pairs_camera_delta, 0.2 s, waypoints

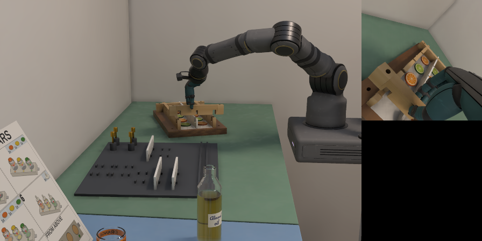R 36 -56 1868, 1 97 25, -22 -24 95, 11, tips 12 27 104, 17 50 105, 3 51 105. Base. Camera 1370, -1 -97 -25

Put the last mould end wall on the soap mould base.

position x=-2 y=+6 z=+2 rotation rx=+1.5 ry=+1.2 rz=-0.7 grip=-11 thumb thumb_x=+2 thumb_y=+16 thumb_z=-5 index index_x=+0 index_y=-11 index_z=-4 middle middle_x=+0 middle_y=-3 middle_z=-1 | base forward=+0 left=+0 turn_left=+0.0
